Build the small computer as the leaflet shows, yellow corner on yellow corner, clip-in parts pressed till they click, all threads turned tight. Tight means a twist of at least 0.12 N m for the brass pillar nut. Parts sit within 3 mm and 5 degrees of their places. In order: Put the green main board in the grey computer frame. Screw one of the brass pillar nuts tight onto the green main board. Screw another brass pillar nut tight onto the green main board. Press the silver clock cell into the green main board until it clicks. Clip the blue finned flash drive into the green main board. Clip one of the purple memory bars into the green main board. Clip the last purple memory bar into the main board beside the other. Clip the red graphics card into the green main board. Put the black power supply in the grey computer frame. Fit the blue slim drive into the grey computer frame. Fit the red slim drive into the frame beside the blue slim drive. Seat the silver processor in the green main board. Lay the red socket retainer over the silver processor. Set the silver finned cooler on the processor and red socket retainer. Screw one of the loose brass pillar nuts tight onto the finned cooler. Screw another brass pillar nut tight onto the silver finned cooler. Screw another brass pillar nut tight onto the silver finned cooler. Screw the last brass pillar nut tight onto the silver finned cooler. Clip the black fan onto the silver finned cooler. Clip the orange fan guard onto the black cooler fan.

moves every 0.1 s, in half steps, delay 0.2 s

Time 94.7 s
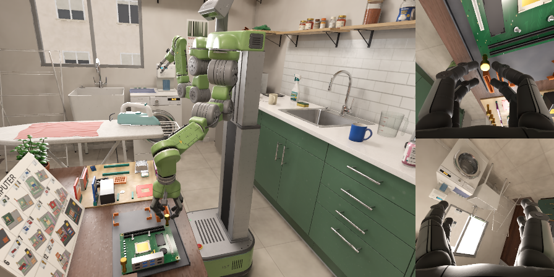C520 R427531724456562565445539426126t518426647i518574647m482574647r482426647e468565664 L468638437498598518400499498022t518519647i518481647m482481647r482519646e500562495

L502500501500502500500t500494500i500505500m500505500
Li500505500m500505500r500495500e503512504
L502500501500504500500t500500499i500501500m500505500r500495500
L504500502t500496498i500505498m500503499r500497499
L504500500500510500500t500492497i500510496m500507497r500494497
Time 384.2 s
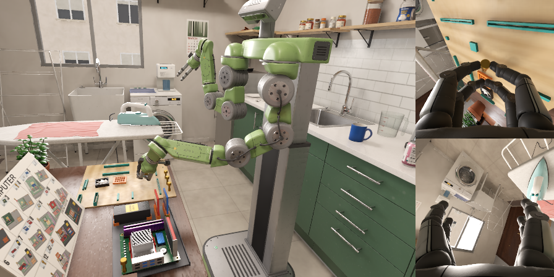C520 R469535662456562565445539426126t518426647i518574647m482574647r482426647e513567598 L428639510458575551527564428012t518515647i518486646m482494644r482506644e532593474

L503498493533442454500e490490498
L505498494531442453500e492492498
L505498494530440455500e492490498
L503498495530440455500
L503500495528440454500
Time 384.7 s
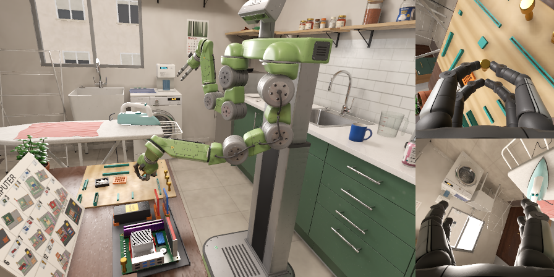C520 R469535662456562565445539426126t518426647i518574647m482574647r482426647e513567598 L429639509462577551579555475012t518515647i518486646m482494644r482506644e529590474

L503500495528440454500
L505500494528440454500
L505502494526442455500
L504510495521448459500
L504516495517458468500
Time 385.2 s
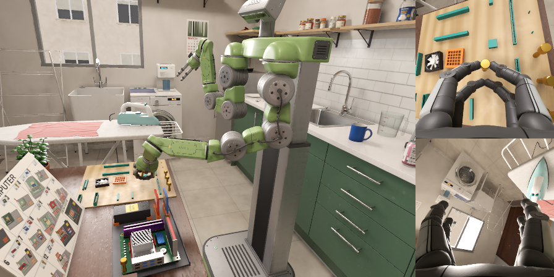C520 R469535662456562565445539426126t518426647i518574647m482574647r482426647e513567598 L429640508467578552594521528012t518515647i518486646m482494644r482506644e527586473

L504510497510476483500
hold
L501498498
L501498498500500500500
hold
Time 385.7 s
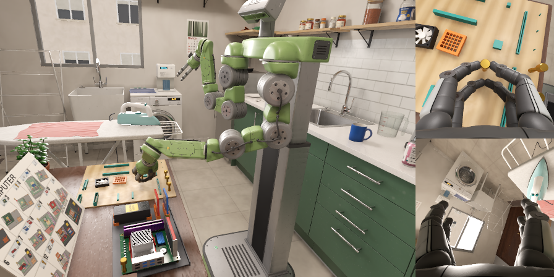C520 R469535662456562565445539426126t518426647i518574647m482574647r482426647e513567598 L429642507469579552586500551012t518515647i518486646m482494644r482506644e526585473

hold
L503510499
L503522499
L503526499
L503522499
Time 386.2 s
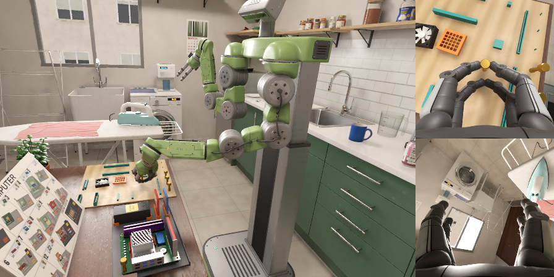C520 R469535662456562565445539426126t518426647i518574647m482574647r482426647e513567598 L429644507469579552586500551012t518515647i518486646m482494644r482506644e525585473

L503512499
hold
hold
hold
Lt500493498i500511496m500505498r500495498
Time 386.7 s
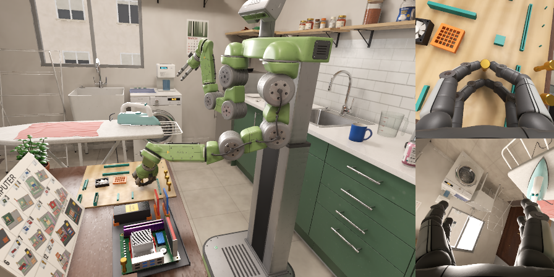C520 R470535662456562565445539426126t518426647i518574647m482574647r482426647e513567598 L429647507469579552586500551012t518514646i518486646m482494644r482506644e525586473

Lt500498499i500504499m500502499r500498499
L503500499t500501500i500499500m500499500r500501500
Lt500501500r500501500
Lt500502500i500498500m500498500r500502500
Lt500502500i500498500m500497500r500502500
Lt500506500i500494500m500492501r500508501
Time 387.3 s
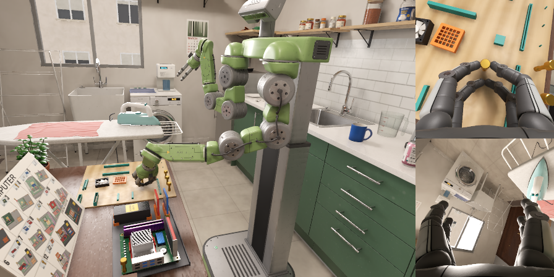C520 R469535662456562565445539426126t518426647i518574647m482574647r482426647e513567598 L430647507469579552586500551016t519516647i518485647m482493645r482508644e525586473

Li500494500m500488502r500511502
Lt500503500m500489502r500510502
Li500498500m500492501r500507501
Lr500504501
hold
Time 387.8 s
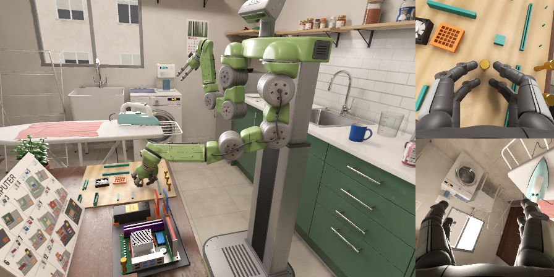C520 R469535662456562565445539426126t518426647i518574647m482574647r482426647e513567598 L430647507469579552586500551028t519522647i518478647m482481646r482518646e525586473

Lr500502500
Lr500501500
L503496499
L503486499
L503472499
L503460499
L503456499
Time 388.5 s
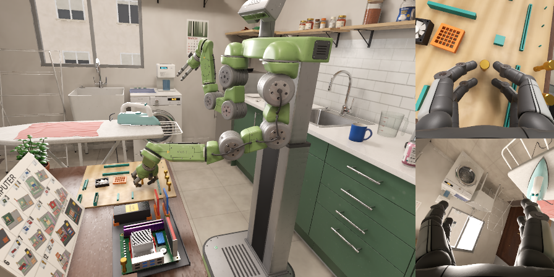C520 R469535662456562565445539426126t518426647i518574647m482574647r482426647e513567598 L430646507469579552586500551028t519522647i518478647m482479646r482522646e526586473

L501468498
hold
hold
hold
L500472500486504496500t500499500i500501500m500501500r500499500
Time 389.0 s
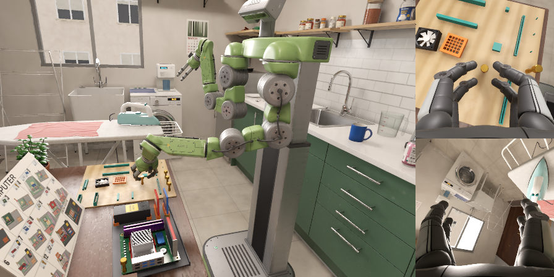C520 R470535662456562565445539426126t518426647i518574647m482574647r482426647e513567598 L430639507469579552586500551028t519522647i518478647m482478646r482522646e526583473

L499446502468508489500
L496442505447514482500
L496462505433520473500i500501500
L493476506427524468500e402432567
L493488506428522466500
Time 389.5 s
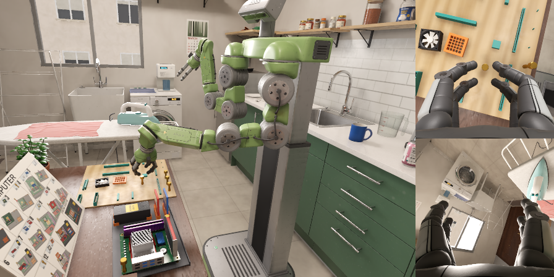C520 R470535662456562565445539426126t518426647i518574647m482574647r482426647e513567598 L429631507480593531590504544026t519521647i518479647m482479646r482521646e516573479

L496504505442518473500
L499514502460512481500
L504514500480506491500
hold
hold
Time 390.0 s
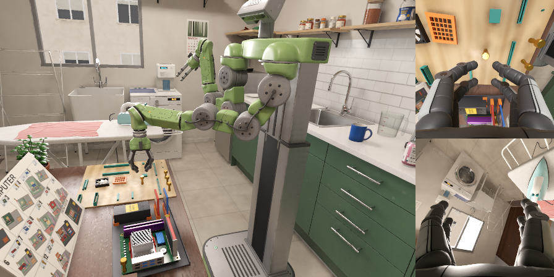C520 R469535662456562565445539426126t518426647i518574647m482574647r482426647e513567598 L428632507505599485596500528025t519521647i518480647m482479646r482521646e498562493

hold
L504510502500488500500e495506502
L504522502500476500500
L504534500500474500500
L505538498500482500500
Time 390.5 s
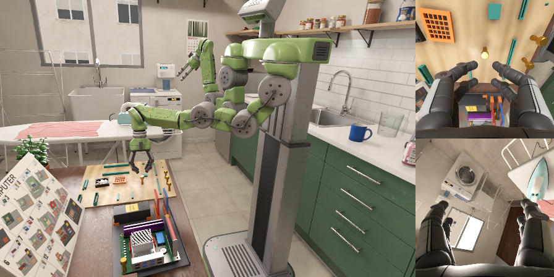C520 R470535662456562565445539426126t518426647i518574647m482574647r482426647e513567598 L429634507506598484594500533025t519521647i518480647m482479646r482521646e498562493

L505536498
L504526500
L503512499501500503500
hold
hold
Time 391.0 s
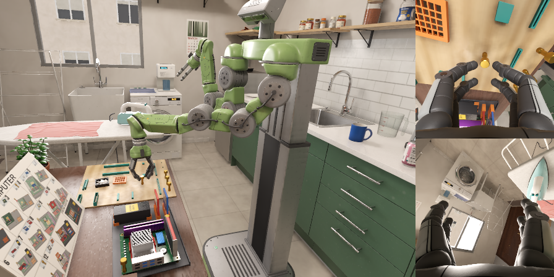C520 R469535662456562565445539426126t518426647i518574647m482574647r482426647e513567598 L429642507508598484590499543025t519521647i518480647m482479646r482521646e496564493

Le500528500
hold
hold
Lt500497500i500503500m500502500r500498500e499520502
Lt500494500i500505500m500508500r500492500e499520502
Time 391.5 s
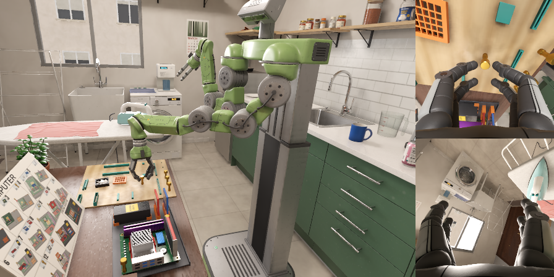C520 R469535662456562565445539426126t518426647i518574647m482574647r482426647e513567598 L429642507507599485590500543025t519521647i518480647m482479646r482521646e497566493

Li500505500m500510500r500490500e499520502
Lt500494500i500505500m500505500r500495500e499520502
Lt500495500i500505500m500505500r500495500e499520502
Lt500497499i500504499m500502499r500498499e499520502
Lt500495497i500509496m500507497r500493497
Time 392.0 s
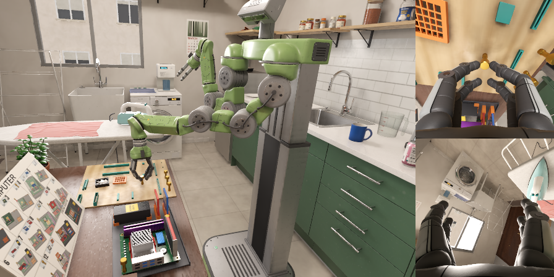C520 R469535662456562565445539426126t518426647i518574647m482574647r482426647e513567598 L429642507507599485590500543015t519514647i518484647m482487647r482513647e497566493

L503500499t500492496i500514494m500511495r500489495
Lt500491496i500514494
Lt500490496m500508497r500492497
hold
hold
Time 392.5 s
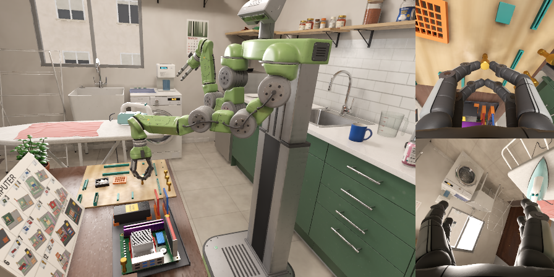C520 R469535662456562565445539426126t518426647i518574647m482574647r482426647e513567598 L429642507507599485590500543013t519514646i518486646m482494644r482506644e497566493

L503482499
L504466497500498500500
L505448485500492500500
L509440467500484500500
L516440439500470500500
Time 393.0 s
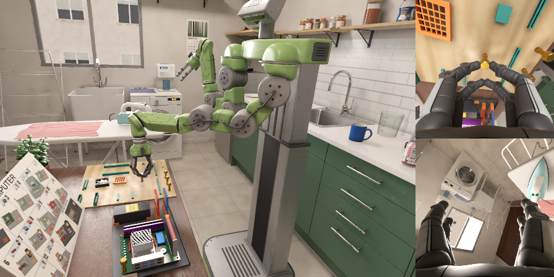C520 R469535662456562565445539426126t518426647i518574647m482574647r482426647e513567598 L429636506507599485589500545013t519514646i518486646m482494644r482506644e498564493

L520446410501456498500
L525458390501446498500
L527466382499440497500
L528474380499438497500
L526478380498438499500
